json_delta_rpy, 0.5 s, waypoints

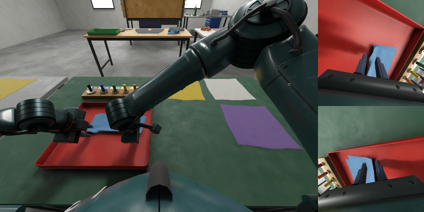R 378 90 42, 40 -1 -92, -92 -1 -40, 25. L 378 292 44, 41 0 -91, 91 1 41, 25. Base. Head 0 43. Camera 112 0 431, 73 0 -68, 0 -100 0

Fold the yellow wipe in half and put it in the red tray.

{"right": {"position": {"x": 17.3, "y": -18.6, "z": 95.2}, "rotation": {"roll": 0.2, "pitch": 19.6, "yaw": 0.1}}, "left": {"position": {"x": 18.2, "y": -19.9, "z": 94.0}, "rotation": {"roll": -0.1, "pitch": 19.7, "yaw": 0.0}}, "base": {"forward": 0.0, "left": 0.1, "turn_left": 0.0}}
